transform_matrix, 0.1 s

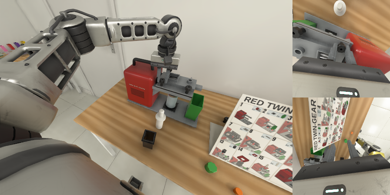R 379 -300 357, 0 1 -100, -91 -42 0, 38. L 500 138 241, 0 0 -100, -13 99 0, 24. Base. Head 26 45. Camera 113 35 512, 64 31 -71, 44 -90 0
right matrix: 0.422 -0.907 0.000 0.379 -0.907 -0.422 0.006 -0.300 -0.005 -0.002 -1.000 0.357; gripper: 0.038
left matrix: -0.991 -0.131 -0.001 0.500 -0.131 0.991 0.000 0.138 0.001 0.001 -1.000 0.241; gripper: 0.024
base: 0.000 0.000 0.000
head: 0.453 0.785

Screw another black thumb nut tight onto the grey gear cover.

right matrix: 0.422 -0.907 0.000 0.380 -0.907 -0.422 0.006 -0.300 -0.005 -0.002 -1.000 0.357
left matrix: -0.940 0.341 -0.001 0.501 0.341 0.940 0.001 0.138 0.001 0.001 -1.000 0.241; gripper: 0.000
head: 0.451 0.785
